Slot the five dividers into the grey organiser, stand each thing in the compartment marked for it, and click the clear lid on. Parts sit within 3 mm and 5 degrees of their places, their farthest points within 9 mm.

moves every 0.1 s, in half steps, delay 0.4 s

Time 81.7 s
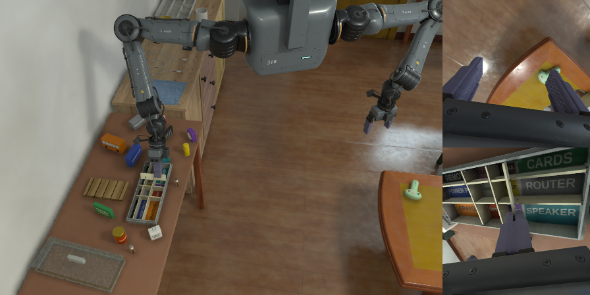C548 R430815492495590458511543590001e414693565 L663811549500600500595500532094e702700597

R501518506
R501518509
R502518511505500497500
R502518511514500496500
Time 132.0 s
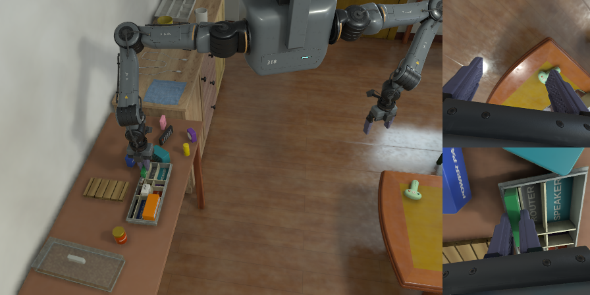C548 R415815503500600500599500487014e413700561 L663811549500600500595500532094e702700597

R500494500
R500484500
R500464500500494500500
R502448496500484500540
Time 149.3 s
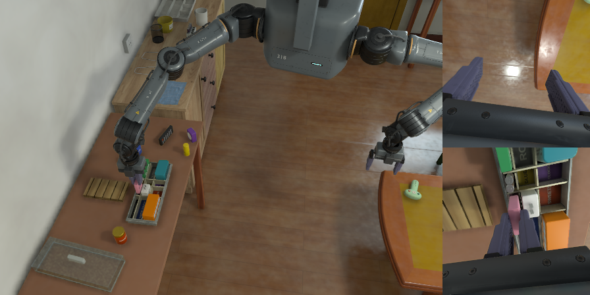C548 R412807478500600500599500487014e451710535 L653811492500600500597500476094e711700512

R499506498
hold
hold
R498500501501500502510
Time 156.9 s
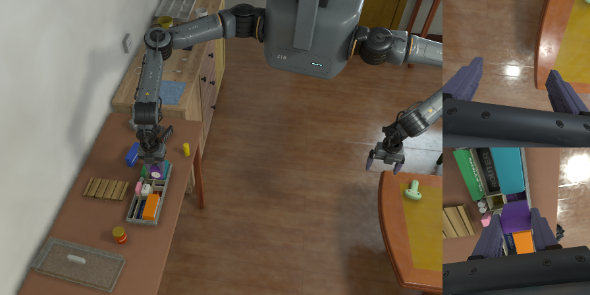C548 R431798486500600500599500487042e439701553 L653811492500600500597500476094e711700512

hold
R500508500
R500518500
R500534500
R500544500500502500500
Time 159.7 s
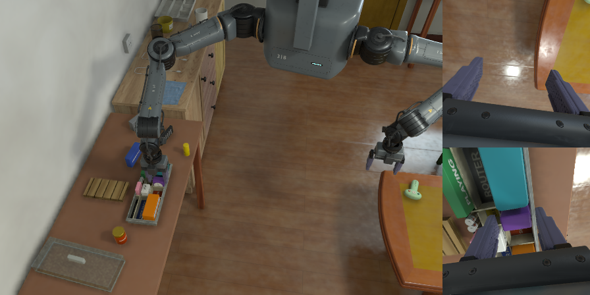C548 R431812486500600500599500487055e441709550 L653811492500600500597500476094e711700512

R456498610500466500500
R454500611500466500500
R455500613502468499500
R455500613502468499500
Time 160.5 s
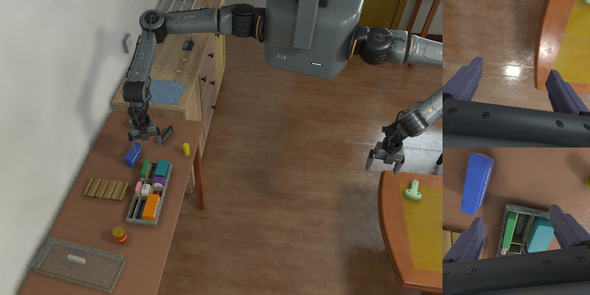C548 R416802522500600500595500530094e432700586 L653811492500600500597500476094e711700512

R454500611500466500500
R454502611500468500500
R458510602501468502500
R467526582501470502500
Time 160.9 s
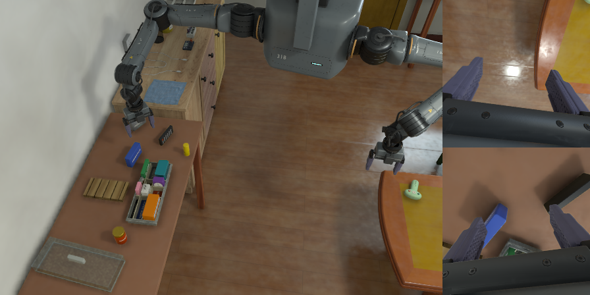C548 R407802547500600500585500553094e435702607 L653811492500600500597500476094e711700512

R479534554500478500500
R489530525
R497520506
hold
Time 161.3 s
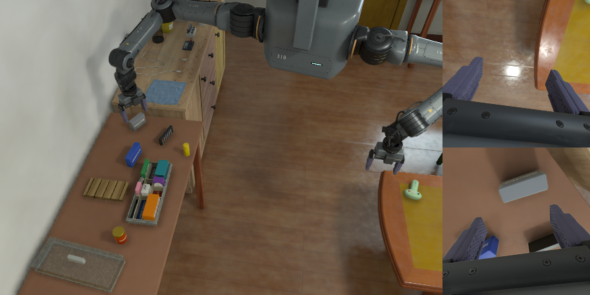C548 R397803571500600500569500573094e440703622 L653811492500600500597500476094e711700512

R500502500
hold
hold
hold
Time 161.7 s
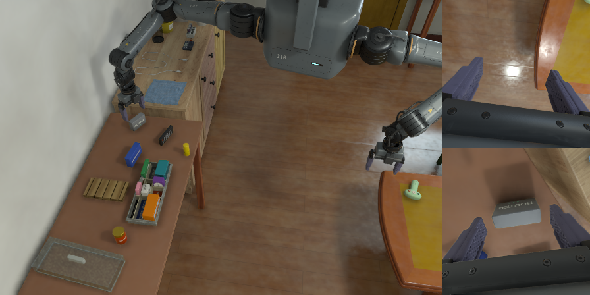C548 R394809579500600500561500579094e440703623 L653811492500600500597500476094e711700512

hold
hold
R501500497
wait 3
R502502496
R506504494
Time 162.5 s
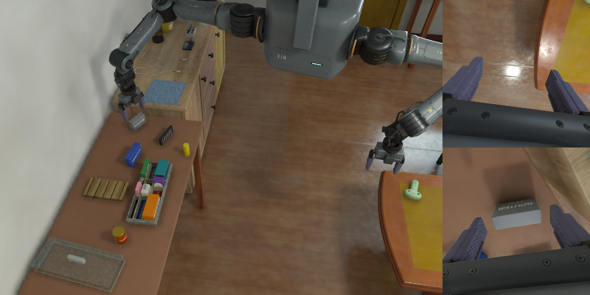C548 R394809579500600500562500579094e440703623 L653811492500600500597500476094e711700512

R509510492
R509514492
R506518494
R501518497
R498520501
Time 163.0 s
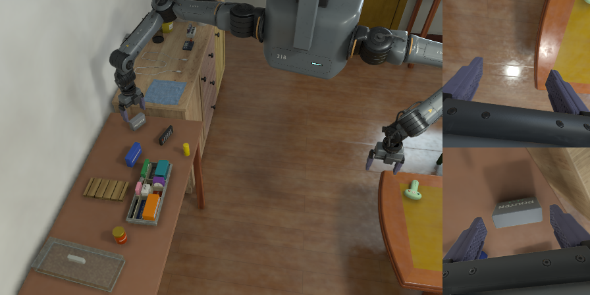C548 R395810578500600500562500579094e440703623 L653811492500600500597500476094e711700512

R500520500500500500481
R500514500
R501508502
hold
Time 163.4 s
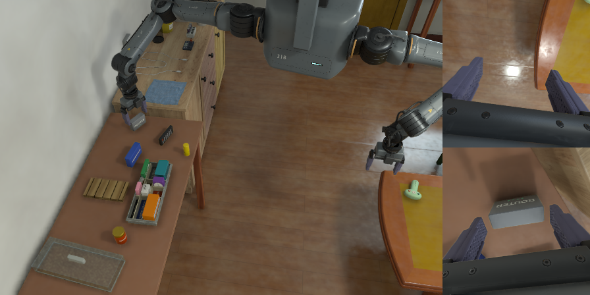C548 R396813576500600500562500579094e439703621 L653811492500600500597500476094e711700512

R500502500
hold
hold
hold
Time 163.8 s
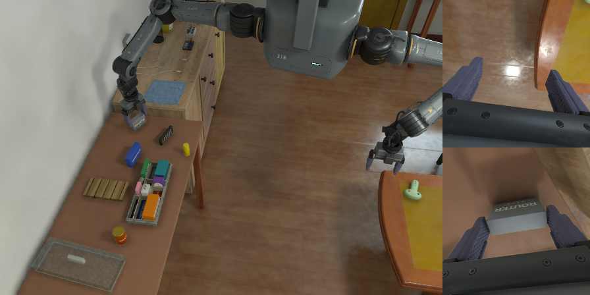C548 R396817577500600500562500579080e438703619 L653811492500600500597500476094e711700512

hold
R500496500
R500488500
R499468498
R499446498
R502422492500494500500
R508414479500486500500
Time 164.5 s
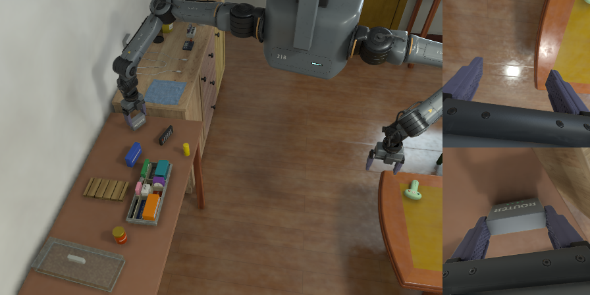C548 R396816577500600500562500579079e439703619 L653811492500600500597500476094e711700512

R520438444500482500500
R531470407502480499500
R539490389502480499500
R540498390500480500500
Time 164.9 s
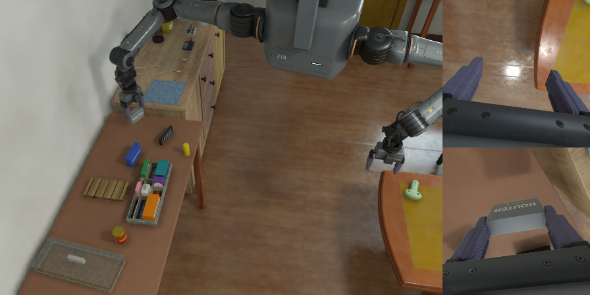C548 R397803575500600500559500581079e441702624 L653811492500600500597500476094e711700512

R541500392500480500500
R540500390500480500500e479496417
R538498387497480499500e483492412
R537498390497480499500e488492409
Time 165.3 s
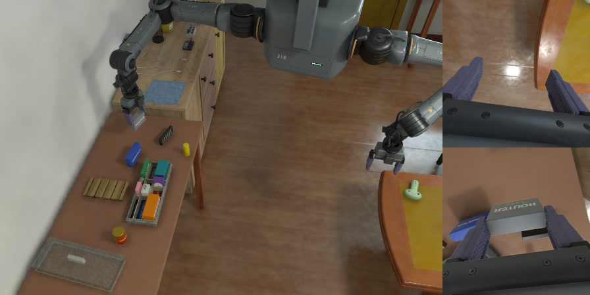C548 R404796555500600500546500589079e437701616 L653811492500600500597500476094e711700512

R539500393500480500500
R540500390500480500500
R539500393500480500500
R534504408500482500500
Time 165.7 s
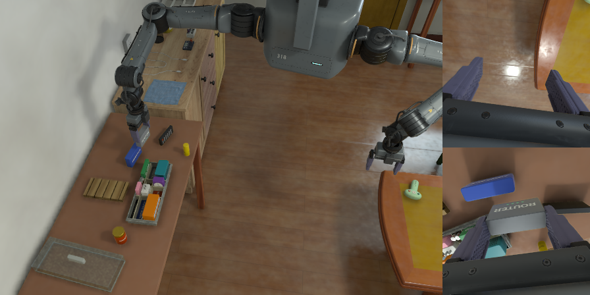C548 R412796531500600500532500595079e433701598 L653811492500600500597500476094e711700512

R520510444
R508516479498496501500
R501512497
hold
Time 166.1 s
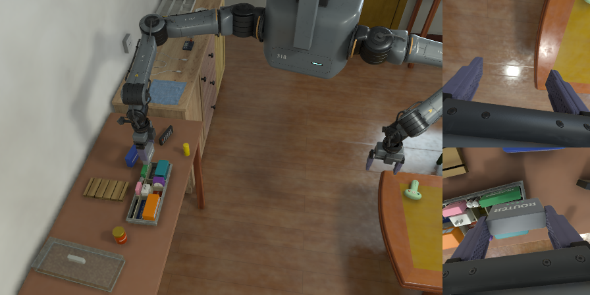C548 R421797507500600500517500599079e433701576 L653811492500600500597500476094e711700511

hold
hold
hold
hold
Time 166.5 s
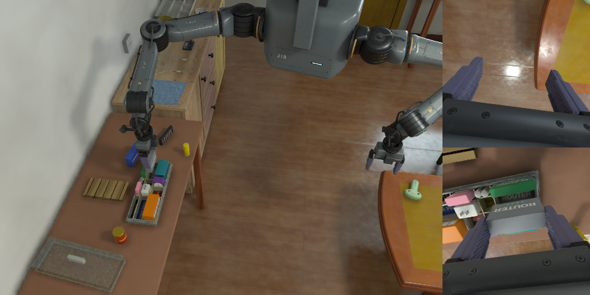C548 R423800502500600500513500599079e434702569 L653811492500600500597500476094e711700511

R498508501
R498518501
R498534501
R498544501502498499500e505514485
R500544500e505512481
R500536500
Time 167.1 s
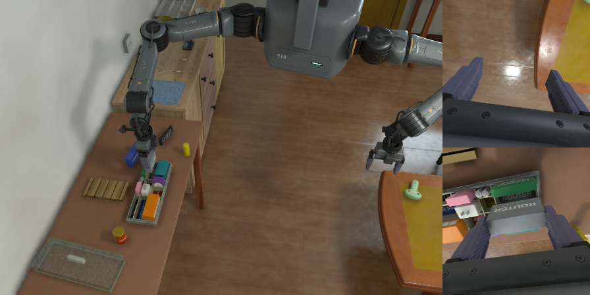C548 R422800502500600500514500599079e434702569 L653811492500600500597500476094e711700512

R498532501
R498528501
R501520502
R501512502
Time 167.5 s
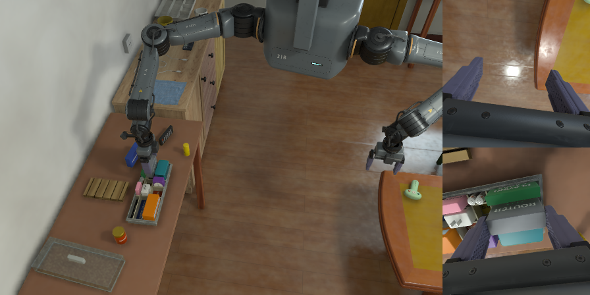C548 R422809502501600500513500599079e435705565 L653811492500600500597500476094e711700512

R500504500
hold
hold
R500500500500500500513
